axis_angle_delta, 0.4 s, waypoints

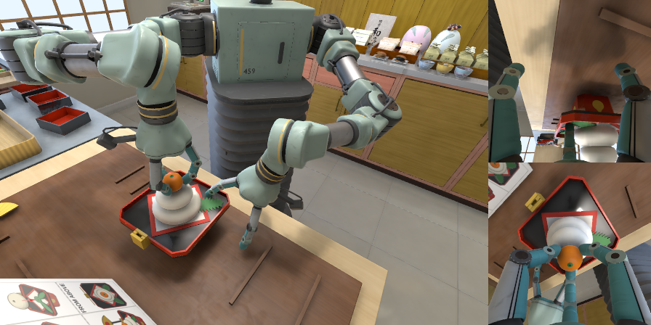R 447 -284 166, 0 0 -100, -92 40 0, 33, tips 0 -23 145, 21 12 145, -21 14 145. L 462 -144 61, -19 -32 -93, 98 -6 -18, 142, tips 0 82 147, 71 -41 147, -70 -41 147. Base. Camera 825 -236 515, -75 20 -63, 22 97 5

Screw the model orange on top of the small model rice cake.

right position: 0.0 0.0 0.0; rotation: 0.00 0.00 -1.00 61.2; gripper: 1.9; thumb: 0.0 3.2 -2.0; index: -3.9 -2.1 -3.1; middle: 3.8 -2.6 -3.1
left position: 0.1 0.0 -0.2; rotation: 0.48 0.45 -0.75 0.2; thumb: 0.0 0.0 0.0; middle: 0.4 0.2 0.2
base: 0.0 0.0 -0.1
